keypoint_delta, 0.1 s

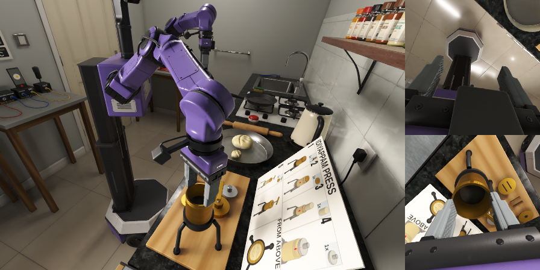R 15 332 297, 0 100 0, -63 0 77, 58. L 16 186 964, 0 100 0, 10 0 -99, 94. Camera 542, 3 52 85, 100 -6 0

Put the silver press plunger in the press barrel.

R502490502 L500500500500500500500500500
